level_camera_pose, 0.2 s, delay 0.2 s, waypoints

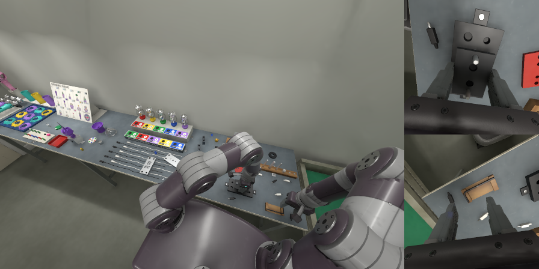R 425 741 158, -1 100 0, -84 -1 55, 50. L 238 819 299, -1 100 -1, 28 1 96, 58. Base. Camera 871, 0 76 65, 100 0 0
R606685289499600500416499555050 L559705325499600499528501596058 B500500500

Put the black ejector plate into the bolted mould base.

R606685289499600500416499554050 L560707325500600499527501596048
